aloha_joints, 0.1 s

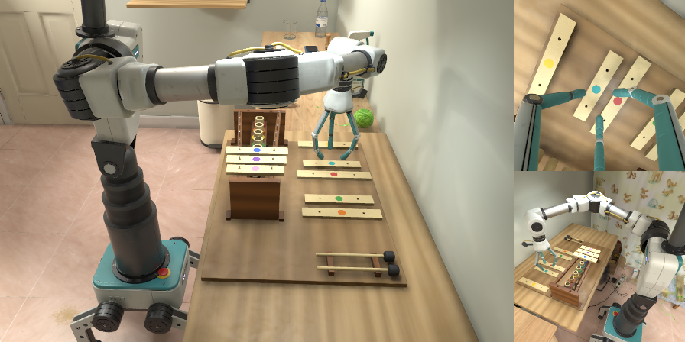R joints 108 15 -107 70 -76 80 -37, 622 28 67, 0 0 -100, -1 -100 0, 55, tips 0 -34 199, 30 17 200, -29 17 199. Torso joints 252. Base. Camera 433 -977 699, -2 82 -57, 100 3 0
[1.877, 0.260, -1.874, 1.230, -1.321, 1.390, -0.639, 0.32, 0.000, -0.034, 0.199, 0.030, 0.017, 0.200, -0.029, 0.017, 0.199, 0.252, 0.000, 0.000, 0.000]

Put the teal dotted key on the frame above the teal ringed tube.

[1.847, 0.247, -1.883, 1.213, -1.344, 1.357, -0.639, 0.31, 0.000, -0.034, 0.199, 0.029, 0.016, 0.199, -0.029, 0.017, 0.199, 0.252, 0.000, 0.000, 0.000]
